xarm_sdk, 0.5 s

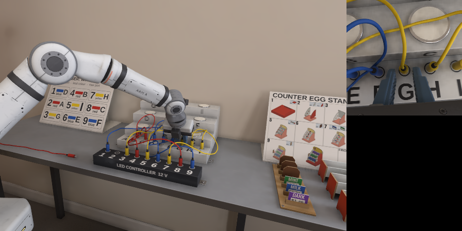R 653 427 65, 19 50 -84, 94 -34 0, 24. Base. Camera 584 -418 427, 4 96 -29, 100 -3 3
arm.set_servo_cartesian([652.9, 426.9, 65.1, 179.7, -32.4, 70.0])
arm.set_gripper_position(188)
base.move(0.0, 0.0, 0.0)

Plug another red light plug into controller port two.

arm.set_servo_cartesian([645.5, 410.1, 151.4, 178.9, -31.8, 70.9])
